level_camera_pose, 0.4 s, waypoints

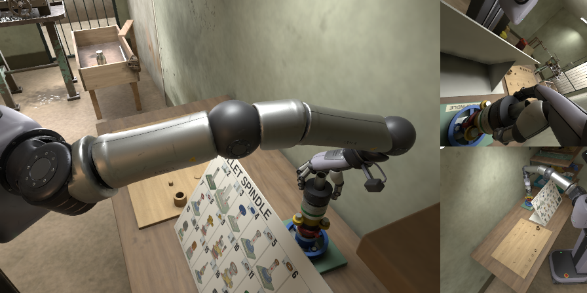R 212 511 484, 0 100 0, -87 0 50, 57, tips 13 4 105, 20 74 106, 6 74 105, -8 33 56. Base. Camera 730, -1 62 78, 100 1 0
R553628371500600500413500550057t500500500i500500500m500500500r500500500 B500500500

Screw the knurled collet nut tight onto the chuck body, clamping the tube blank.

R553628371500600500469500595041t500506500i500497499m500496500r500500499
